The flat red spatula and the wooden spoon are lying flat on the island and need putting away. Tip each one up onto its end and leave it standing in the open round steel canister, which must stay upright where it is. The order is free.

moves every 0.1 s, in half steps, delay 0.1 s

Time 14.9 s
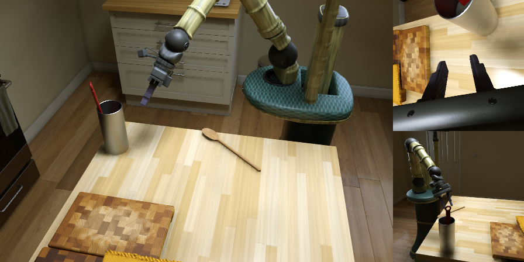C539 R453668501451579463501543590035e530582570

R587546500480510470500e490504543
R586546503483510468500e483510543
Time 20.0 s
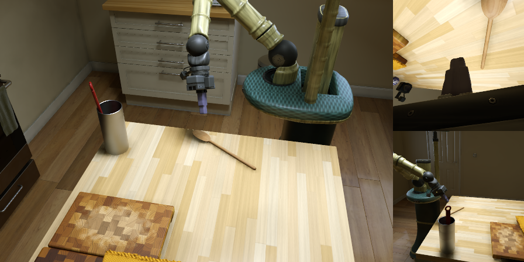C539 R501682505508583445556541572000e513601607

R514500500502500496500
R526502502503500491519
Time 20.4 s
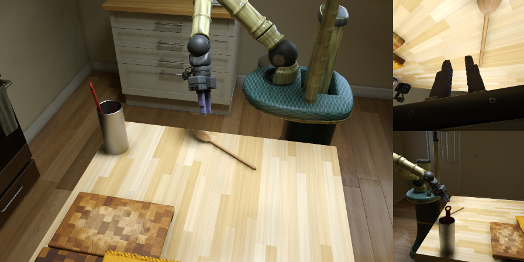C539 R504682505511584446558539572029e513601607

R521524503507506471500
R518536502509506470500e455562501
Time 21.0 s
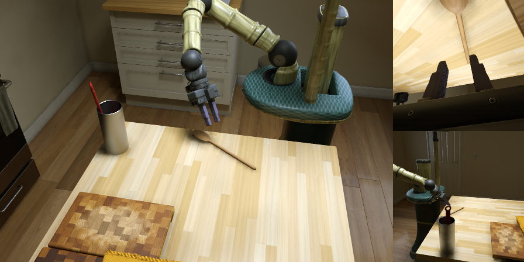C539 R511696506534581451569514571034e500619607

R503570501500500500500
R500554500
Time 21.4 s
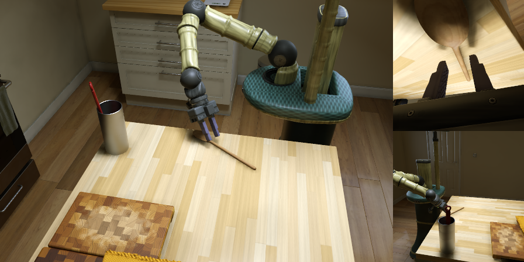C539 R511712506535580451570512570034e495629604

R499514498
R500504500
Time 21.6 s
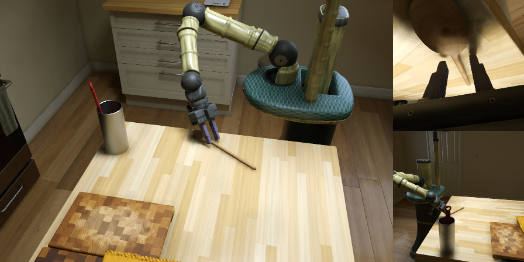C539 R511715506535580451570513571034e494630604

hold
hold
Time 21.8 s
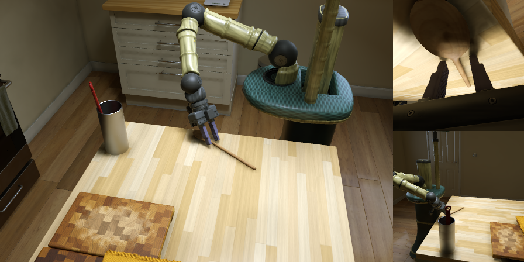C539 R511715506535580451570513571034e494631603

hold
hold
hold
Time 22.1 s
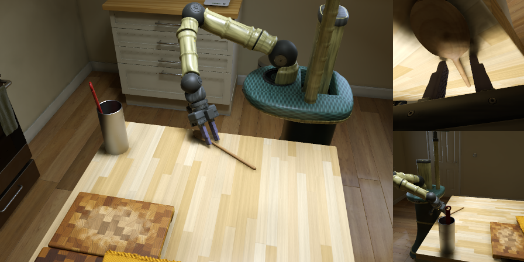C539 R511715506535580452570513571034e494631603

hold
R501502502500500500488
R501506502500500500466
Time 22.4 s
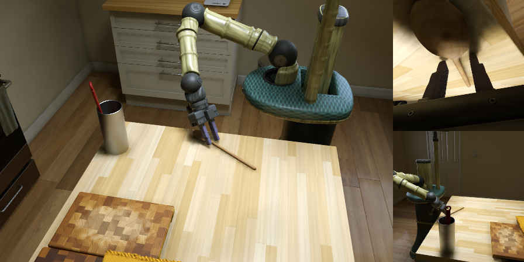C539 R511715506535580452570513571034e494631603

hold
hold
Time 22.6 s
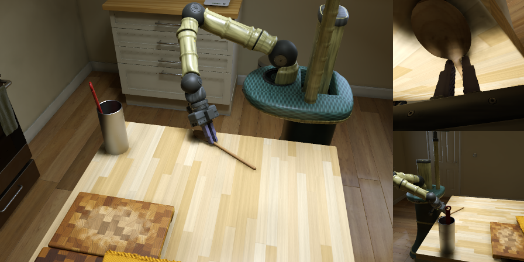C539 R511716506535580451570513571010e494631603

hold
R498498501
R496480501499498503500
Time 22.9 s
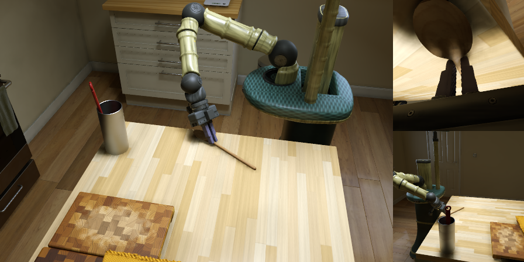C539 R511716506535580451570513571009e494631603

R490454499497496509500e515466509
R477430498493492519500e524450515
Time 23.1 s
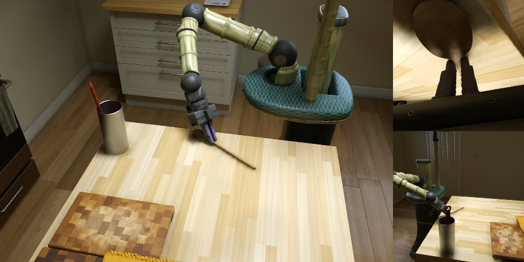C539 R510714506534580451569513571009e494630604

R466416496489488527500e530448521
R455410496489488531500e532450522
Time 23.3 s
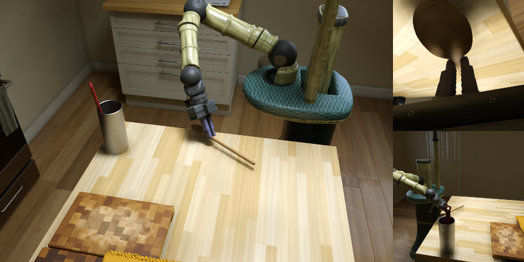C539 R508707506530581451566520573009e497625605

R446408498490490533500e533452521
R443408497492490534500e533454517
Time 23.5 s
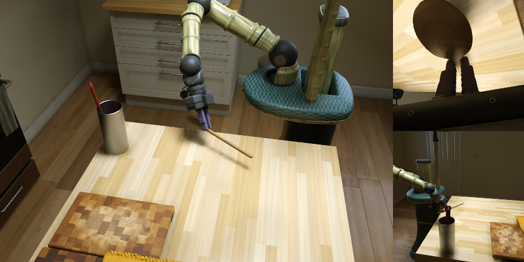C539 R504697505523582448559530575009e501619608

R439406495493490536500e532458512
R436408494494492535500e530460506
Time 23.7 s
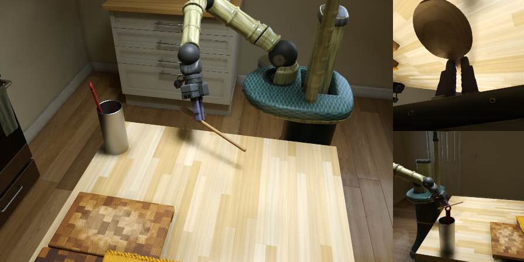C539 R497687505514583447552540576009e504614610

R435408495497492535500e530460502
R437410496498492537500
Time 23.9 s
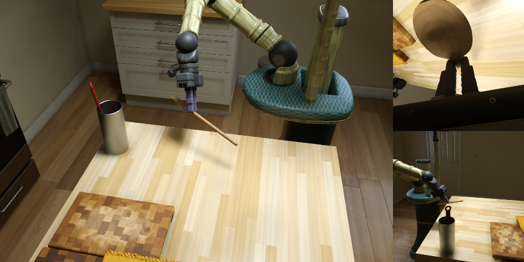C539 R490677505505583445543548577009e507609610

R435412495501494538500
R435414495503494537500
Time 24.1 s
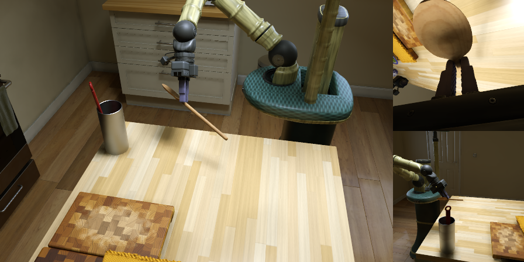C539 R483667504495583445533554578009e510605610

R435414495505494537500
R436418497507496536500
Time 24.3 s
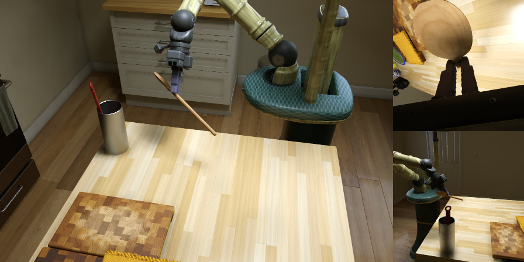C539 R475657504485582446524557579009e513602609

R436422497509496535500e520468472
R436426497512496536500
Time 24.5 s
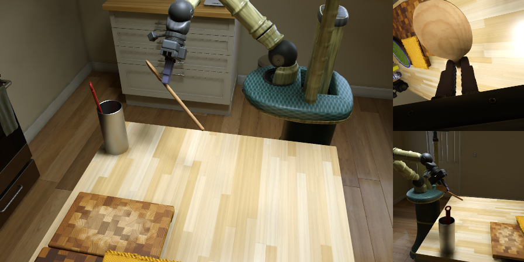C539 R468648503475581447515557581009e515599606

R437428499513496537500
R438434500513496534500
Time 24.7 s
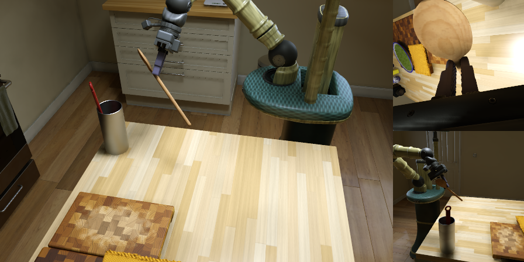C539 R461640503465579450505555584009e516595603

R440438499517494532500
R441446498519494533500
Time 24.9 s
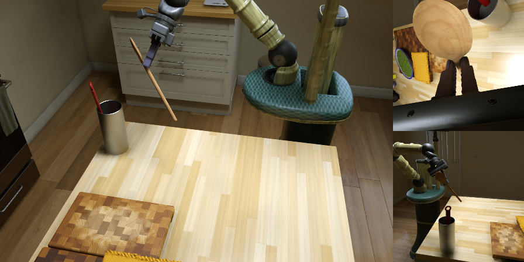C539 R454632503456577454497550586009e517593599

R447450499519494533500
R445454500519494533500
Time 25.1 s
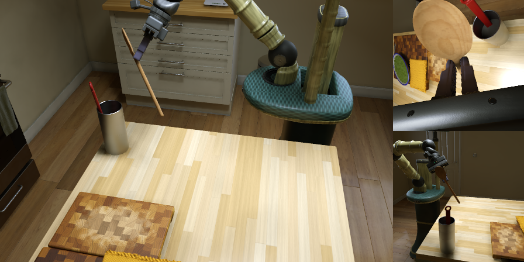C539 R447626503448574458489543590009e517593595

R445462500522494529500
R448470498523492528500
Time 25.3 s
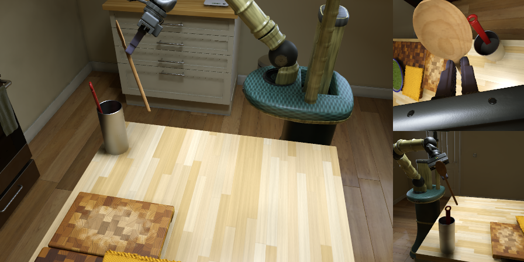C539 R441621503440570462482534592009e517592592

R450476497523490528500
R452484500522490526500
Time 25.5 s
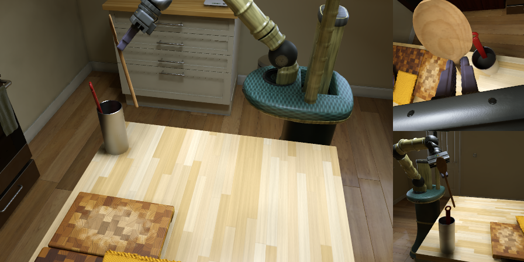C539 R436618503434567466476524594009e516592588

R457490500523492523500
R468494499519494518500
